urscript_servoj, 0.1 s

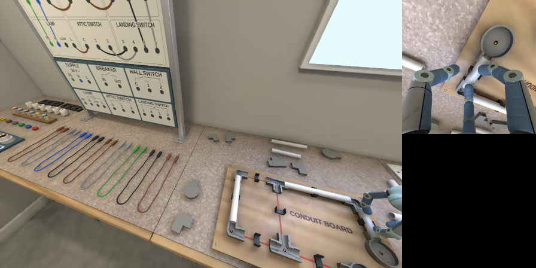R joints 44 -2 111 10 61 -131, 294 -254 50, 0 0 -100, 14 99 0, 38, tips 0 -28 146, 23 13 144, -23 13 144. Torso joints 80. Base. Camera 86 225 483, 75 12 -65, 16 -99 0
servoj([0.7721, -0.0309, 1.9414, 0.1809, 1.0728, -2.2802])
rq_move(187)
set_thumb([0.000, -0.028, 0.146])
set_index([0.023, 0.013, 0.144])
set_middle([-0.023, 0.013, 0.144])
set_torso([0.080])
set_base([0.000, 0.000, 0.0000])

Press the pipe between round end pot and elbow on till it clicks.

servoj([0.7623, -0.0043, 1.9679, 0.1754, 1.0252, -2.2756])
rq_move(183)
set_thumb([0.000, -0.027, 0.146])
set_index([0.025, 0.014, 0.147])
set_middle([-0.024, 0.014, 0.147])
set_torso([0.079])
set_base([0.000, 0.000, -0.0002])
